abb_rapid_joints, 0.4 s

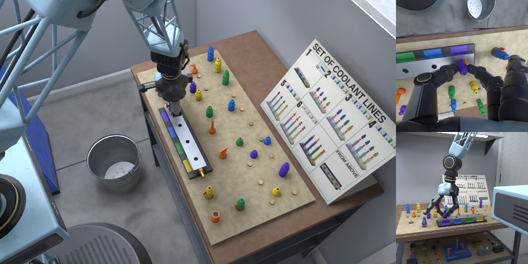R joints 5 41 25 120 -28 20 -32, 605 184 81, 4 13 -99, 31 94 14, 14, tips 0 -19 174, 30 108 170, 0 19 177, -30 95 176. Torso joints 581. Base. Camera 297 -450 957, 30 47 -83, 84 -54 0
MoveAbsJ [5.2,41.1,24.8,120.0,-28.0,19.7,-32.3], vmax, fine, tool0;
g_MoveTo 14.5;
Set_thumb [0.0,-19.1,174.2];
Set_index [30.3,107.9,170.4];
Set_middle [0.0,18.7,176.8];
Set_ring [-30.3,95.5,175.7];
Set_torso [581.3];
Set_base [0.0,0.0,0.0];

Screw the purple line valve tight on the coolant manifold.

MoveAbsJ [-9.7,37.4,9.3,122.6,-14.8,13.2,-2.6], vmax, fine, tool0;
g_MoveTo 0.3;
Set_thumb [0.0,5.5,162.3];
Set_index [30.3,107.3,171.0];
Set_middle [0.0,-21.2,154.9];
